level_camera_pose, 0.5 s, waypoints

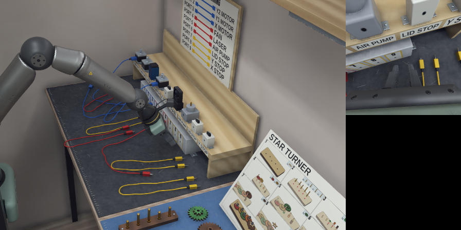R 38 969 1346, 56 82 12, 21 0 -98, 22. Camera 1025, 2 54 84, 100 -4 0
R509742586556582512521500402022

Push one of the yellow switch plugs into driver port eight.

R515744574557582508514499401022
